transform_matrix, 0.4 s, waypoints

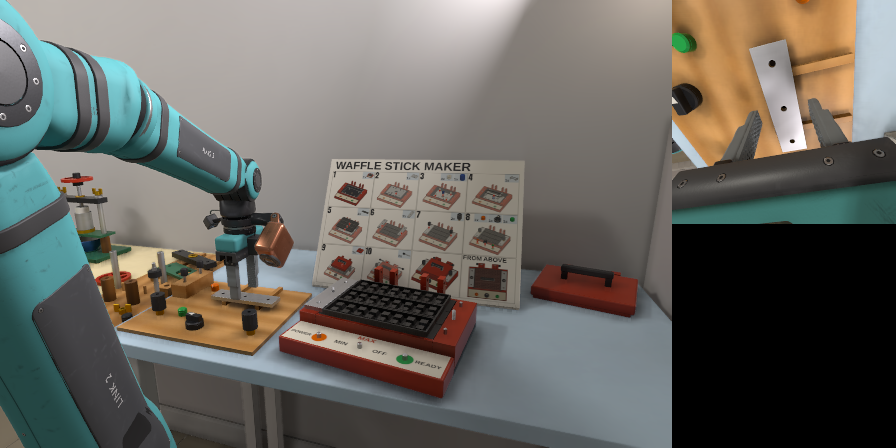R 427 1 36, 0 0 -100, 98 -20 0, 57. Camera -349 -310 368, 96 14 -24, 14 -99 -2
matrix: 0.196 0.981 -0.002 0.427 0.981 -0.196 -0.002 0.001 -0.002 -0.001 -1.000 0.036; gripper: 0.057

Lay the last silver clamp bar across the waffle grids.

matrix: 0.196 0.981 -0.002 0.426 0.981 -0.196 -0.002 0.001 -0.002 -0.002 -1.000 0.026
